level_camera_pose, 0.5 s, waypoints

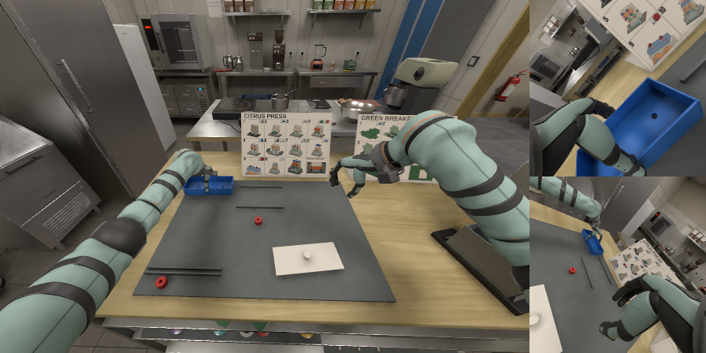R 196 307 331, -7 100 -2, -49 -1 87, 36, tips 12 15 104, 18 64 105, 4 63 105. L -242 503 579, 0 100 0, 3 0 -100, 81, tips 13 8 104, 17 -86 105, 3 -85 105. Base. Camera 550, 0 63 78, 100 0 0
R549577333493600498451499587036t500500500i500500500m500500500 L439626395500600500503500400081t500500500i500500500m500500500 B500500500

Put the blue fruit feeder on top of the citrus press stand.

Ri500500499 L439600395500600500503500400066t501461501i500524503m501519499
